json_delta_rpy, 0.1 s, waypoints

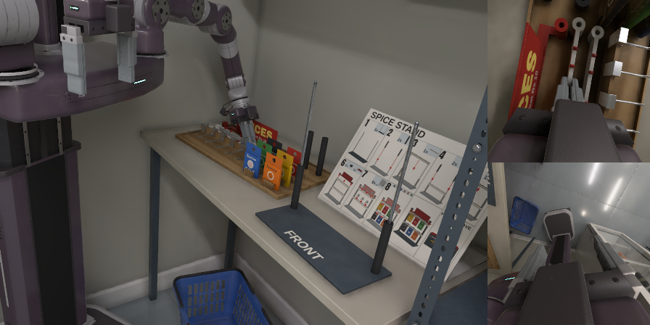R 297 -185 417, 1 1 -100, 0 -100 -1, 94. L 180 632 33, 47 -17 -87, -35 -94 0, 8. Base. Camera 795 -683 601, -40 82 -41, 88 47 10

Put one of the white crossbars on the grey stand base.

{"right": {"position": {"x": 0.4, "y": -0.2, "z": 0.0}, "rotation": {"roll": -0.3, "pitch": 0.4, "yaw": 0.0}}, "left": {"position": {"x": 9.9, "y": -8.9, "z": 65.2}, "rotation": {"roll": -0.3, "pitch": 0.2, "yaw": 0.0}, "grip": 0.00}, "base": {"forward": 0.1, "left": 0.1, "turn_left": 0.0}}
